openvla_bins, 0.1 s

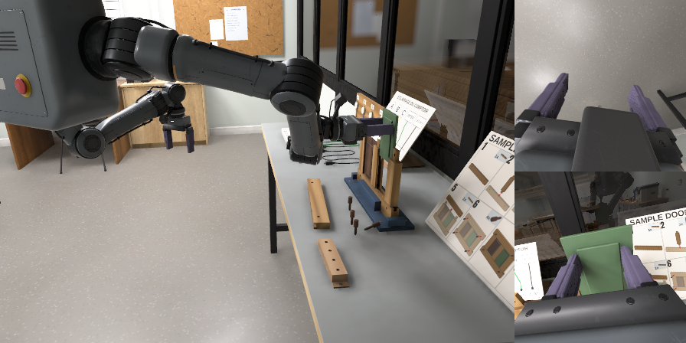R 356 -129 1126, 100 -6 5, 7 37 -93, 61. L -294 -92 1519, 4 93 37, 87 15 -47, 94. Base. Camera 578, -4 -93 -37

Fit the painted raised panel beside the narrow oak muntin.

128 136 131 128 128 128 140 128 128 128 128 128 128 255 128 128 128
